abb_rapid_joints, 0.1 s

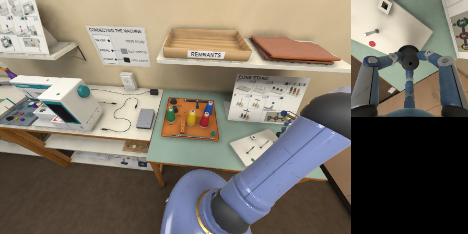R joints 40 29 -13 90 16 57 3, 424 -376 920, 17 0 -99, 46 -88 8, 33, tips 0 -24 146, 22 12 146, -20 12 146. Torso joints 450. Base. Camera 17 159 1470, 64 7 -77, 11 -99 0
MoveAbsJ [40.2,29.0,-12.7,89.6,16.4,57.0,2.6], vmax, fine, tool0;
g_MoveTo 32.9;
Set_thumb [0.0,-24.3,145.7];
Set_index [22.3,12.2,145.9];
Set_middle [-20.3,11.9,145.8];
Set_torso [449.7];
Set_base [0.0,0.0,0.0];

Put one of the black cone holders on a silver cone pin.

MoveAbsJ [41.9,29.9,-10.4,90.8,15.7,54.6,2.8], vmax, fine, tool0;
g_MoveTo 17.6;
Set_thumb [0.0,-19.2,143.7];
Set_index [14.7,8.2,142.8];
Set_middle [-12.6,8.4,142.8];
Set_torso [448.6];
